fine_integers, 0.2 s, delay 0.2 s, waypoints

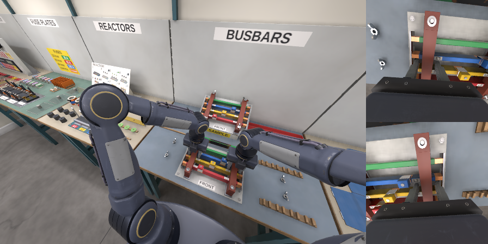R 389 -90 58, 0 0 -100, 0 -100 0, 42. L 390 110 59, 0 0 -100, -1 -100 0, 42. Base. Camera 48 32 617, 67 28 -69, 39 -92 0
38879,-9034,5790,-31406,10,58,4177,39033,10967,5885,31385,-109,-65,4177,0,0,0

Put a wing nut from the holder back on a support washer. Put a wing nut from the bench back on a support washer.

38955,-9145,7815,-31429,100,-9,4177,39106,11125,7906,31415,-111,-73,4177,-2,13,1
